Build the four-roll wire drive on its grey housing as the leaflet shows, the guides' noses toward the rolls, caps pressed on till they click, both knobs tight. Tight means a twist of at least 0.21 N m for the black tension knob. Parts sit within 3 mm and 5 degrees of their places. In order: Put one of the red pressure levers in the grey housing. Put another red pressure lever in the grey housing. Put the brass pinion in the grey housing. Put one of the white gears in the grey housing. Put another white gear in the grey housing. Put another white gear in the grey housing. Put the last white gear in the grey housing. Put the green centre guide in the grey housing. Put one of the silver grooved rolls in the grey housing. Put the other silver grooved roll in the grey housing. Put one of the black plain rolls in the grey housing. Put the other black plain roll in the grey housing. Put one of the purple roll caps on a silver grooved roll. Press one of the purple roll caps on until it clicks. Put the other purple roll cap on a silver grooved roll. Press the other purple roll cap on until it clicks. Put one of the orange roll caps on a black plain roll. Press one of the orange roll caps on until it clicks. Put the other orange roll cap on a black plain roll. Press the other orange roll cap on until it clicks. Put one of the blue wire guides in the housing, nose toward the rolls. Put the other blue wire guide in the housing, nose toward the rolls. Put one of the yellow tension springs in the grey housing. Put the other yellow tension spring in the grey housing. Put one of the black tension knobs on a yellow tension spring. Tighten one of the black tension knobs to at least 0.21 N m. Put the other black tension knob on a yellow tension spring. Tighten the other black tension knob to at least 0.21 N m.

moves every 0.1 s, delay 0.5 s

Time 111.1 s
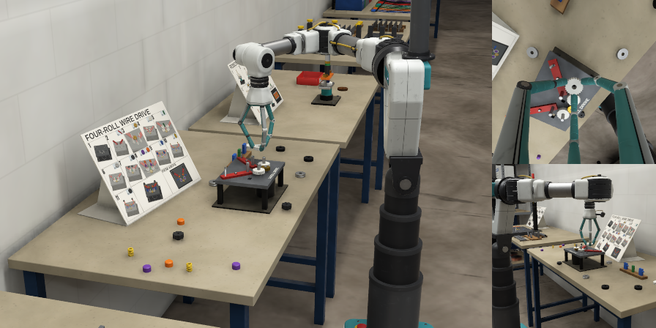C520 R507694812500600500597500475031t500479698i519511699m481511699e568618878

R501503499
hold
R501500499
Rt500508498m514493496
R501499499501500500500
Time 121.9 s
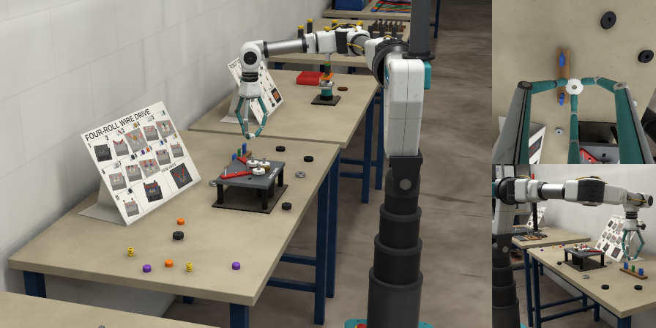C520 R499705875499600501574501433031t500479699i519512699m481511699e588621886

R501486433499489500500e471497489
R500486433499489500500e468495487
R500486433500489500500e463495483
R500487432500489500500e463496482
R500487433500489499500e461497479
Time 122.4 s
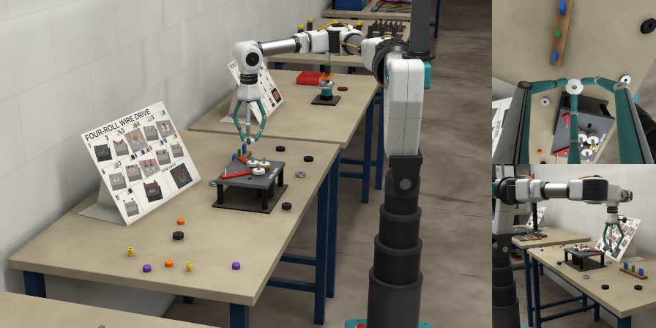C520 R499699845499600501585501447031t500479699i519512699m481511699e580619883

R500488436499489500500e463497478
R501491441499490500500e464497475
R501495448499492500500
R501499457499494500500
R501506470500496500500
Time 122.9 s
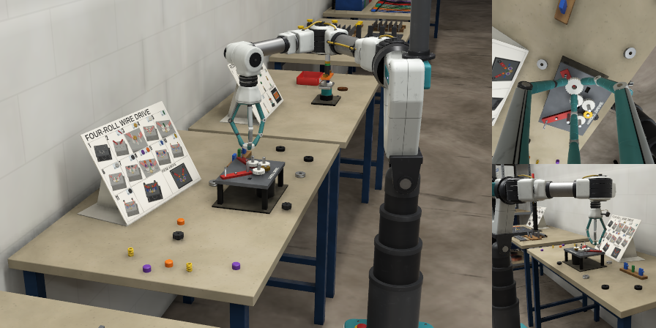C520 R499694814499600501593501463031t500479699i519512699m481511699e564617877

R501510482
R501510491
R501507496
R501504499
hold
